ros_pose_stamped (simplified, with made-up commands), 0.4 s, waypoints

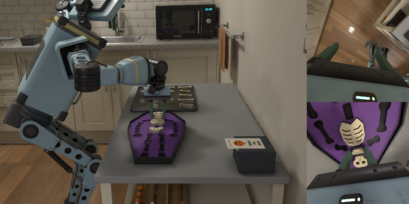R 358 -504 36, -1 -1 -100, -93 37 0, 40. L 377 440 321, 0 0 -100, 0 -100 0, 110. Base. Camera -89 -1840 555, 29 91 -31, 95 -31 -3
right_pose: {position: {x: 0.3575, y: -0.5040, z: 0.0362}, orientation: {x: 0.563, y: -0.826, z: 0.001, w: 0.005}}
right_gripper: {position: 0.0400}
left_pose: {position: {x: 0.3765, y: 0.4405, z: 0.3214}, orientation: {x: -1.000, y: -0.001, z: 0.000, w: 0.000}}
left_gripper: {position: 0.1100}
base: {forward: 0.0000, left: 0.0000, turn_left: 0.000}

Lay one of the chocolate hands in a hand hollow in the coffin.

right_pose: {position: {x: 0.3684, y: -0.4689, z: 0.0698}, orientation: {x: 0.634, y: -0.774, z: 0.001, w: 0.004}}
left_pose: {position: {x: 0.3765, y: 0.4406, z: 0.3214}, orientation: {x: -1.000, y: -0.001, z: 0.000, w: 0.000}}
base: {forward: 0.0000, left: -0.0002, turn_left: 0.000}
